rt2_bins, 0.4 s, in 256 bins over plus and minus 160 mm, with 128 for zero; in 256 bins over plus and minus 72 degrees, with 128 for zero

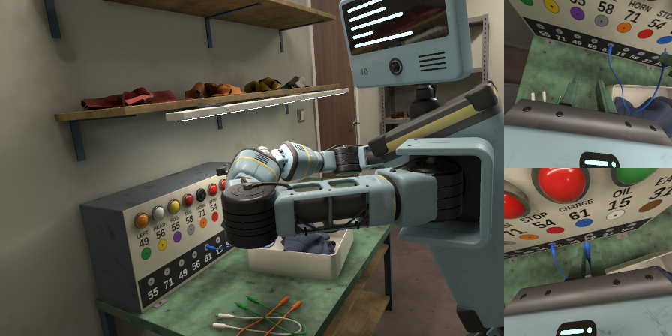R 692 11 176, 57 1 -82, -1 -100 -1, 11. L 586 197 208, 58 0 -82, 0 -100 0, 30. Base. Camera -35 953 560, 56 -80 -20, -83 -55 -10

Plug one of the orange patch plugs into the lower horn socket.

0 131 127 124 128 127 128 255 128 128 128 128 128 128 185 128 128 128
